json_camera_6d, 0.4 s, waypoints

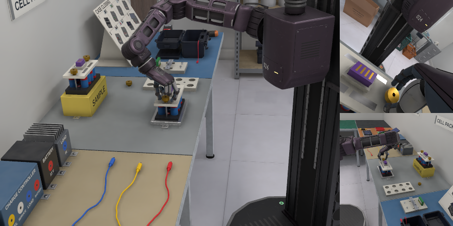R -12 -54 1581, 7 89 46, 95 8 -29, 34, tips 12 16 105, 20 62 106, 5 62 105, -8 34 55, -19 34 49. Base. Camera 1562, -5 -89 -46
{"arm": {"position": [-0.012, -0.054, 1.581], "rotation": [0.294, -0.456, 0.840, 0.954, 0.080, -0.290], "gripper": 0.034, "thumb": [0.012, 0.016, 0.105], "index": [0.020, 0.062, 0.106], "middle": [0.005, 0.062, 0.105], "ring": [-0.008, 0.034, 0.055], "little": [-0.019, 0.034, 0.049]}, "base": [0.000, 0.000, 0.000]}

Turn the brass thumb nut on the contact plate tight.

{"arm": {"position": [-0.014, -0.055, 1.582], "rotation": [0.140, -0.462, 0.876, 0.988, 0.013, -0.152], "gripper": 0.034, "thumb": [0.012, 0.016, 0.105], "index": [0.020, 0.062, 0.106], "middle": [0.005, 0.063, 0.105], "ring": [-0.008, 0.034, 0.055], "little": [-0.018, 0.034, 0.049]}, "base": [0.000, 0.000, 0.000]}
